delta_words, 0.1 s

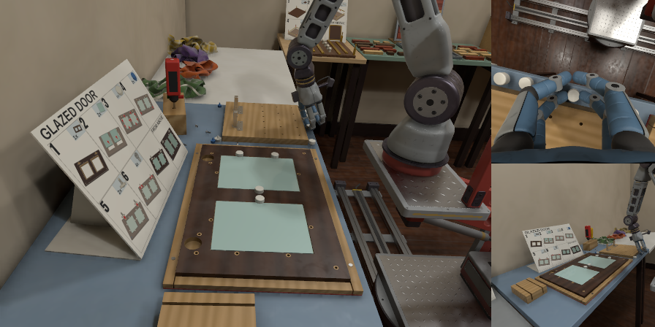R 260 509 1105, 33 94 9, 26 1 -97, 0, tips 19 -8 144, 18 6 142, -18 16 146, -18 -16 146. Base. Camera 1356, 3 53 85, 100 -5 0

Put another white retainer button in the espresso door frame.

R up 4 open 1t500501500i500498499m500488496r500512496 B500500500
